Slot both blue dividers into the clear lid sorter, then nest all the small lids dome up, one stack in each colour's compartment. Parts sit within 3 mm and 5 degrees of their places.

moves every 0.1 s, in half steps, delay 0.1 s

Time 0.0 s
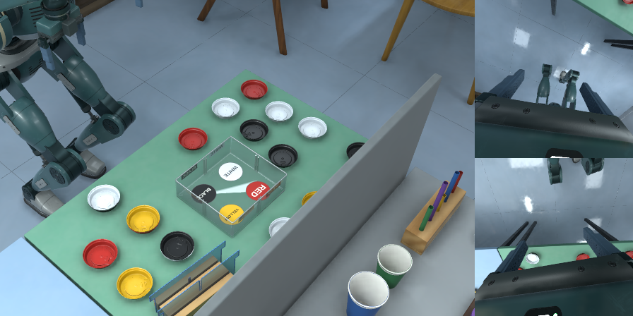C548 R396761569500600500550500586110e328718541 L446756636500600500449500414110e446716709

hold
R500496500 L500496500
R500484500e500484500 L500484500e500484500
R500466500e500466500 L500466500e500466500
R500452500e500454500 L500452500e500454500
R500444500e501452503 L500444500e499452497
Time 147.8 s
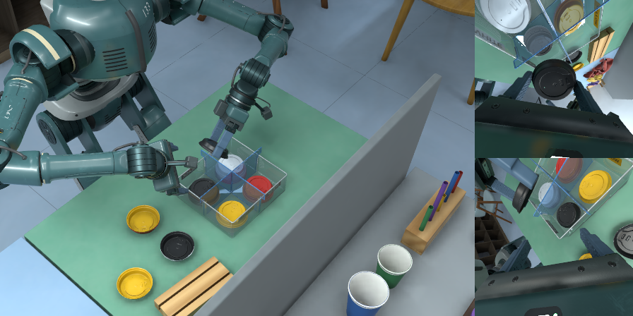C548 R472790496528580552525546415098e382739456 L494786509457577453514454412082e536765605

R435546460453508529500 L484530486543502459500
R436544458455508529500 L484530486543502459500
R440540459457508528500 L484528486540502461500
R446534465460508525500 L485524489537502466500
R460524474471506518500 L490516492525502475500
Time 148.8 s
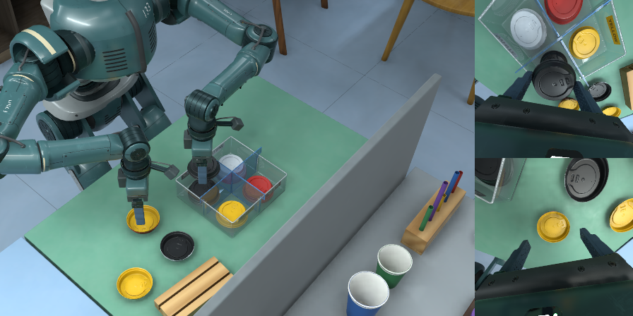C548 R450805482500600499508499400098e382734457 L489796505501600500501500400082e523749571

R499512502 L498522499
R499516502 L500542500
R498522499 L499560502
R500534500 L500568500
R500548500 L498570499
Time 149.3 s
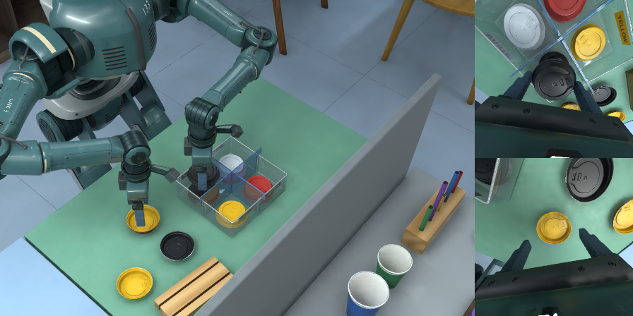C548 R450808482500600500508500400095e383734456 L489804505501600500501500400082e522752571

R500548500 L498562499
R500540500 L500550500
R500524500 L500532500
R500510500 L500518500
R500502500
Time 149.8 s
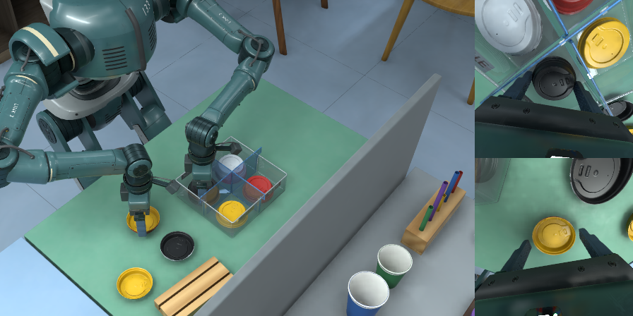C548 R450819482500600500508500400095e385738456 L489818504501600500501500400082e521759572

hold
R500500500500500500486 L500500500500498500510
L500500500500498500503
hold
hold
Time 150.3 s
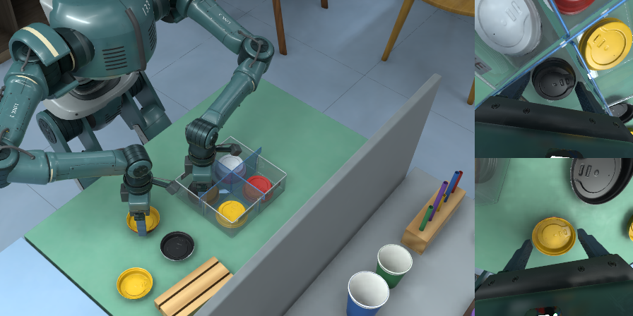C548 R450819482500600500508500400085e385738456 L489819504501600500501500400091e521759572

R500500500500500500497
hold
hold
hold
R500476500 L502470501
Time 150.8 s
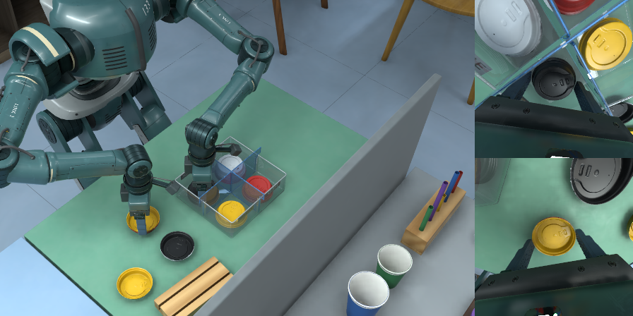C548 R450819482500600500508500400082e385738456 L488819504501600500501500400085e521759572

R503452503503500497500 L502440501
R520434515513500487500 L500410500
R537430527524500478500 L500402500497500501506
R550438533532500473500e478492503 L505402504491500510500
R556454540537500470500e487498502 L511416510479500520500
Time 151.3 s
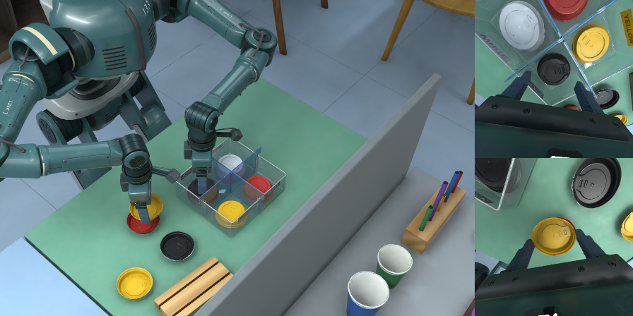C548 R454807485508599509508508401082e381736456 L488803504500600499501499400091e523751572

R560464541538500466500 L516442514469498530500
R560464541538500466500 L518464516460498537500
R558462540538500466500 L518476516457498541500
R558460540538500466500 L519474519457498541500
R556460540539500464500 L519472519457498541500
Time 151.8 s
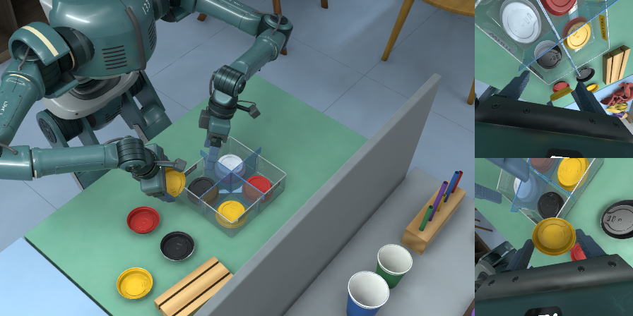C548 R469796495534585541515538409083e378738457 L492788508475592471506471404091e534754592

R557458538538500466500 L521472520458498539500
R557458538538500466500 L521470520458498539500
R557458538538500466500 L523468520459498541500
R555456537538500466500 L523468520459498541500
R553454537538500466500 L524468523457498541500
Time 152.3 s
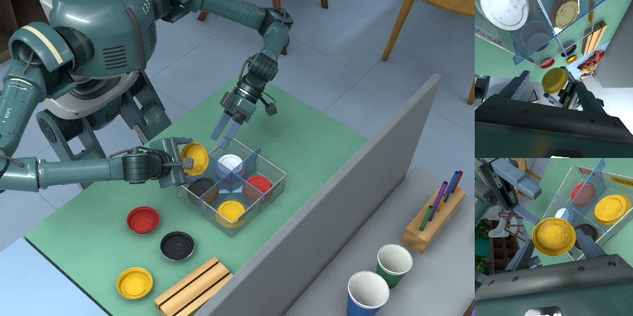C548 R483785505555553565530560426082e380747457 L497780513447560440524442422091e536768618

R551456536539500464500 L523468525458498539500e463566561
R552456534538500466500e534570513 L525468525458498539500
R547458530535500470500e535566516 L524468523460498537500
R538464525530500474500e532560519 L521472520466498533500
R523480514520500484500 L511484512479500520500
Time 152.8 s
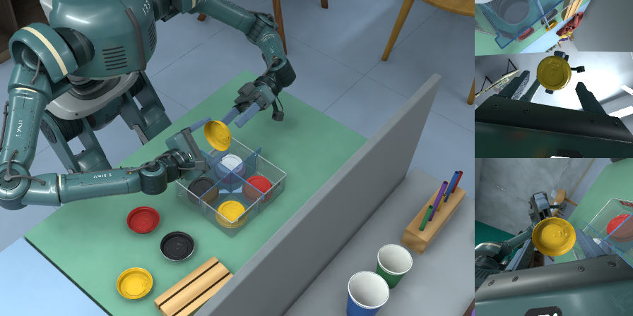C548 R497773514564511576549570448082e388763459 L504772520436513425548430447091e526784633

L503494503
hold
hold
hold
hold
L491502489501500498500
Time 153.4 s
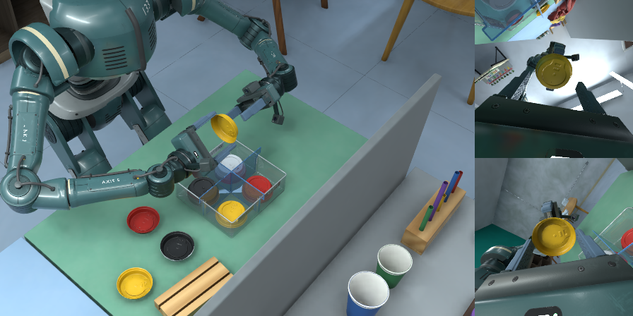C548 R500771516564500576554571455082e391768461 L505770521435500424554429454091e523788634

L482502477501498498500
L475502468503498499500
L475502468503498499500
L484502478
hold
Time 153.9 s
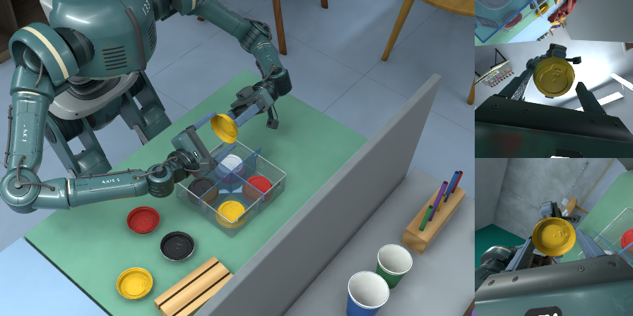C548 R500771516564500576554571455082e391768461 L501770515436502423554429454091e523789629

L501500498
L500500500501500498490
hold
L500500500500500500500
hold
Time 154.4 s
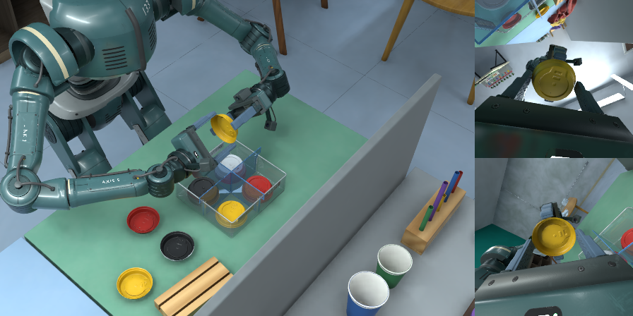C548 R500771516564500576554571455082e391768461 L500770514436503423553429454083e523789628

L500500500500500500497
hold
hold
R500500500500500500512
hold
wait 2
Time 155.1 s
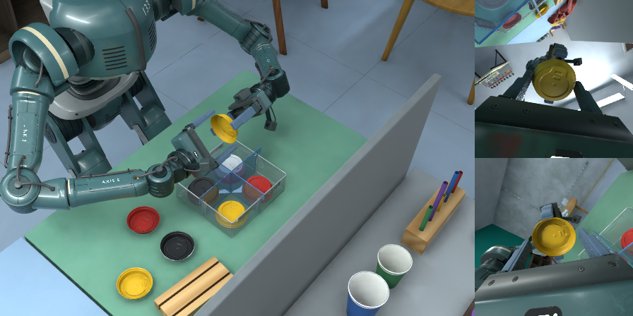C548 R500771516564500576554571455094e391768461 L500770514436502423553429454082e523789628

R487502487497500501500 L506504502506500496500
R467506466494500504500 L517512506515500488500
R449518450485500514504 L518522496525502477500
R437536448470500526500 L512532477536502468500
R433550453459500535500 L504536461542502463500
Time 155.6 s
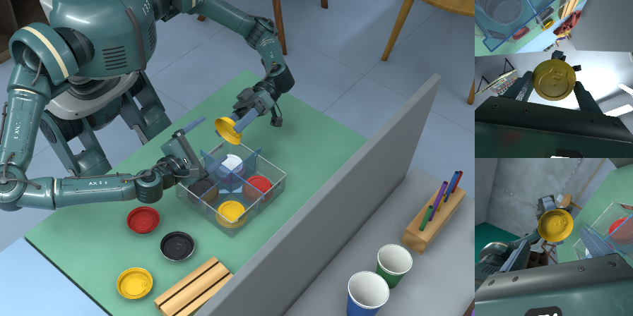C548 R492774509564510576549571449098e384764460 L503774514437519425545430444082e527784628

R437556460453500539500 L503538459542502461500
R442556464453500541500 L502538461543502459500
R442556466452500543500 L504536461543502459500
R440554463452500543500 L505536460543502459500
R439554463450500543500 L506536462545502460500
